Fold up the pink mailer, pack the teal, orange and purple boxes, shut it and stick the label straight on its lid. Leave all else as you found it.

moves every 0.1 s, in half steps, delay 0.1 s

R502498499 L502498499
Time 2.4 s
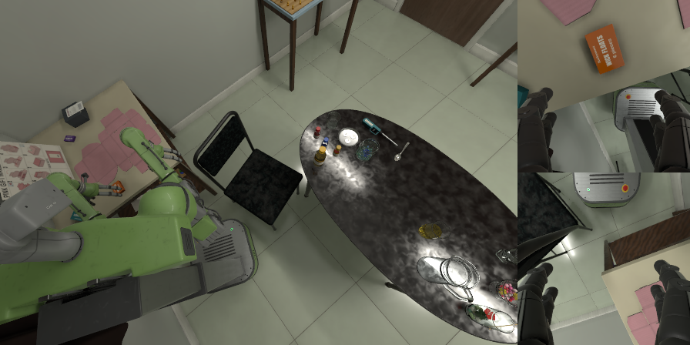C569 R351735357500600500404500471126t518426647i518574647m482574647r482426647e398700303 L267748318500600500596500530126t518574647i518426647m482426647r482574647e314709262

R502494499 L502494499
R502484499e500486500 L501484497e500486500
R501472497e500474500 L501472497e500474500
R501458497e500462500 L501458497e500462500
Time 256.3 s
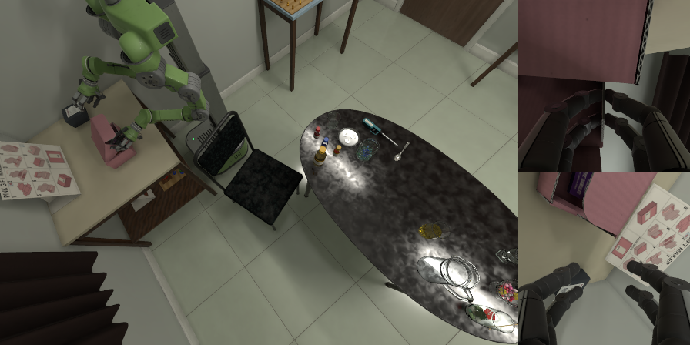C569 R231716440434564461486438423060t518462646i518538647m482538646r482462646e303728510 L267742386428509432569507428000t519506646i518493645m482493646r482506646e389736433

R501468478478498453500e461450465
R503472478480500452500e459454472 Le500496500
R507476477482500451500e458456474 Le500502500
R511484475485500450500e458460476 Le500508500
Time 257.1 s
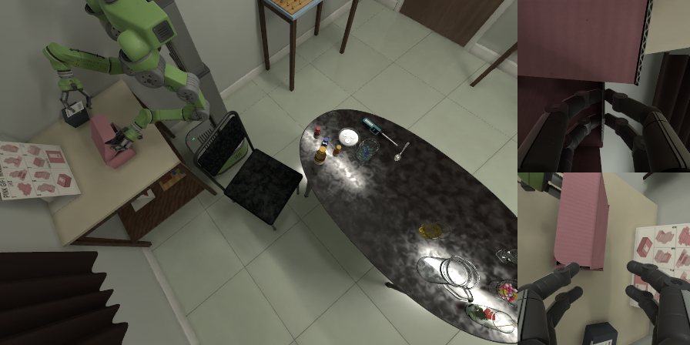C569 R235707430490581442439449439060t518462646i518538647m482538646r482462646e287709498 L267742386428509432569507428000t519506646i518493645m482493646r482506646e389737433

R527510474499498448500e470482485 Le500504500
R527510474499498448500
R529512473499498448500e473490484
R532516470500500449500e473504484
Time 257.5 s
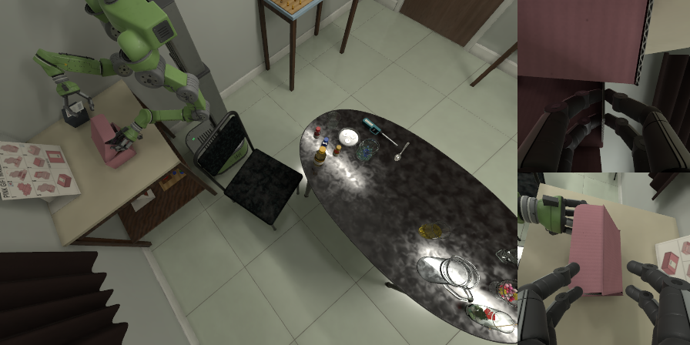C569 R240709425517579442427471439060t518462646i518538647m482538646r482462646e280704495 L267742386428509432569507428000t519506646i518493645m482493646r482506646e389737433

R535526465501498451500e479516482
R540530461500498456500e489518485
R536532463499500473500
R530530469
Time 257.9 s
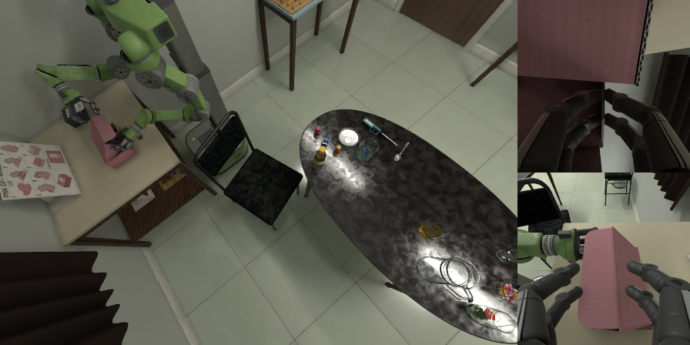C569 R248714417547567442422502438060t518462646i518538647m482538646r482462646e276706491 L267742386428509432569507428000t519506646i518493645m482493646r482506646e389738433

R518518484
hold
hold
R501498502500500500500
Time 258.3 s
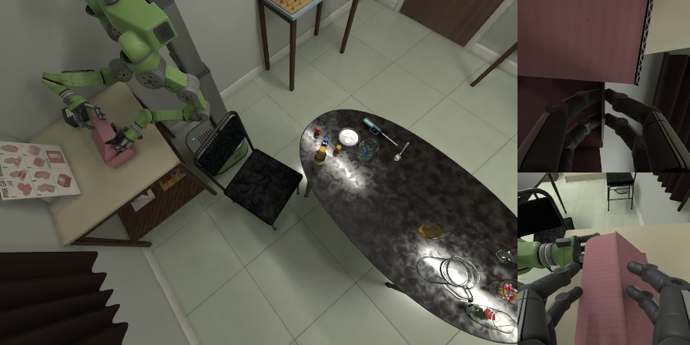C569 R252718412550564442422505438060t518462646i518538647m482538646r482462646e277710490 L267742386428509432569507428000t519506646i518493645m482493646r482506646e389738433

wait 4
R500500500
hold
hold
hold
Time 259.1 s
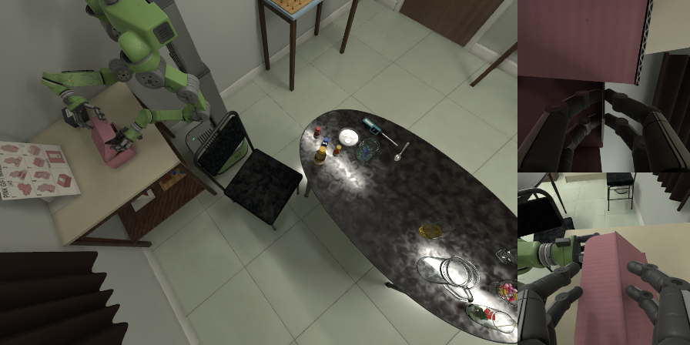C569 R252718412550564442422505438060t518462646i518538647m482538646r482462646e277709490 L267742386428509432569507428000t519506646i518493645m482493646r482506646e389738433

R500508500503500497500 Lt500476485i500531481m500535476r500467478
R499516498504498494500 Lt500478486i500529482m500532479r500469480
R497518499506498492500 Lt500492497i500510496m500512495r500489495
R498516501504500494500 Lt500501500i500499500m500499500r500501500
Lt500502500i500499500m500499500r500502500
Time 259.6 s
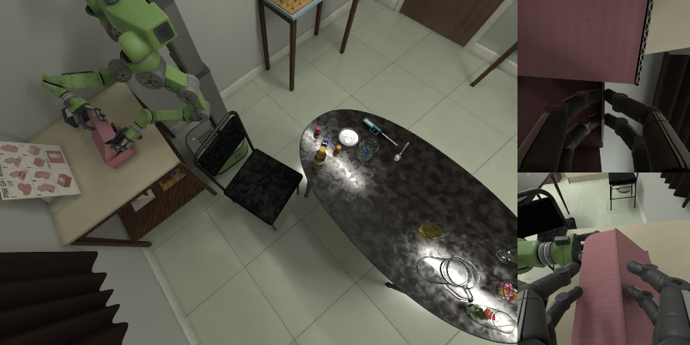C569 R251721412553564444423510437060t518462646i518538647m482538646r482462646e276709489 L267742386428509432569507428000t519506646i518493645m482493646r482506646e389738433

Lt500502500i500498500m500498500r500502500
Lt500502500i500498500m500498500r500502500
L504498507t500505500i500494500m500494500r500506500
L531494530500502500500t500511500i500490501m500490500r500510500
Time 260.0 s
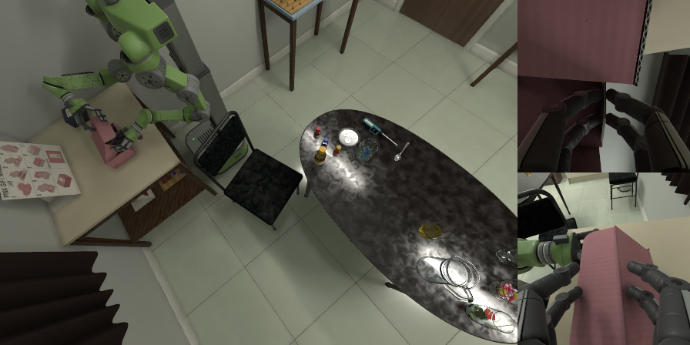C569 R251722412553564445423511438060t518462646i518538647m482539646r482462646e276709489 L267742386428509432569507428003t519509647i518490646m482490647r482509647e389738433

L560492547t500511499m500492500
R503500501 L568494515t500509499i500495501
L558494466t500502500i500498500
L539478426503494497500t500504500i500494500m500494500r500507500
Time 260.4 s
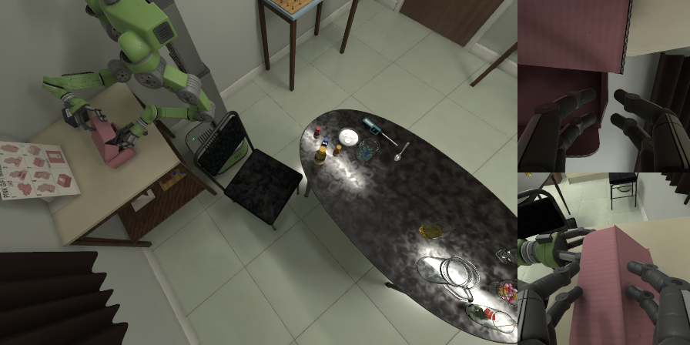C569 R251722412553564445423511438060t518462646i518538647m482539646r482462646e276709489 L276741391427509432568507427024t519521646i518482647m482482647r482518647e399735430

Rm500498500 L520462409509486491500t500508501i500488500m500488500r500512500
L497464417519486481500t500514500i500484500m500484500r500516500
Rm500497501 L480478429530492471500t500516500i500482500m500482500r500518500
L470490442537496465500t500517500i500481500m500481500r500519500
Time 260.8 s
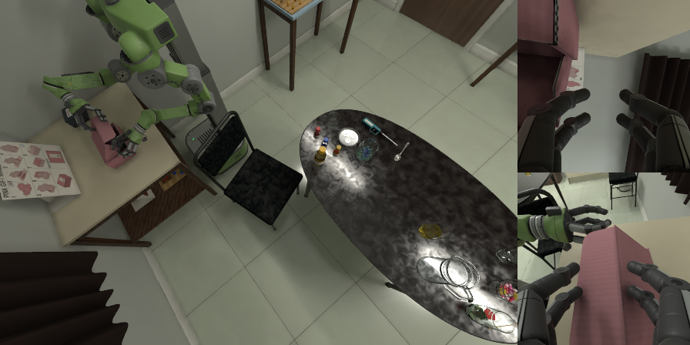C569 R251722412553564445422511438060t518462646i518538647m482539646r482462646e275709489 L281736376432516429573507432037t519527647i518474647m482474647r482526647e396732442

L465494453538500462500t500516500i500483500m500483500r500517500
L460496456538502462500
L456496458539504464500
L448496458540508463500
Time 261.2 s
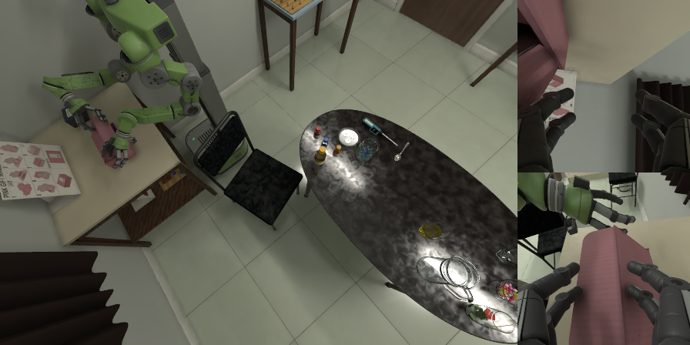C569 R251722412553564445422511438060t518462646i518538647m482539647r482462646e276709489 L274736363443553437576505435081t519549647i518452647m482452647r482548647e373730437

Rm500497499 L439494461540514463500
L425490466538520468500i500499500
L416492471537524471500
L415492478535526473500
